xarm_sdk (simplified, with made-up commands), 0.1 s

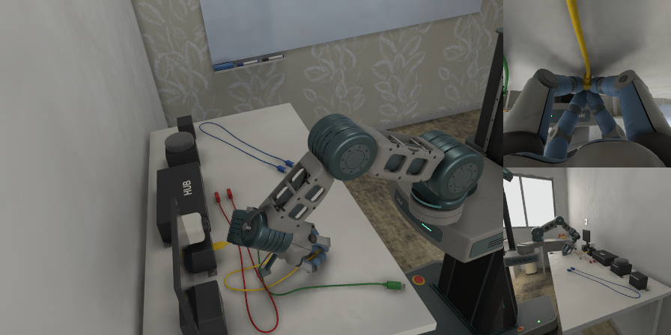R 423 18 29, -70 -15 -70, -33 -79 51, 6, tips 0 -17 156, 15 0 156, 0 8 157, -9 0 157. Base. Camera 705 646 778, -18 -80 -57, -94 31 -13
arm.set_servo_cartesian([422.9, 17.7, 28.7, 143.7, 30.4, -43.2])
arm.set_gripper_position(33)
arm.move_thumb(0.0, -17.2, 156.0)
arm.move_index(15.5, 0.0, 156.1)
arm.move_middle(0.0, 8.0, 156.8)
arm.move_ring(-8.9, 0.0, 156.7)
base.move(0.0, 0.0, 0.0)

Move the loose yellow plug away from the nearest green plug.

arm.set_servo_cartesian([422.9, 17.8, 27.7, 143.6, 30.4, -43.2])
arm.move_thumb(0.0, -19.2, 156.0)
arm.move_index(17.5, 0.0, 156.1)
arm.move_middle(0.0, 10.0, 156.9)
arm.move_ring(-11.0, 0.0, 156.7)
base.move(0.1, 0.0, 0.0)
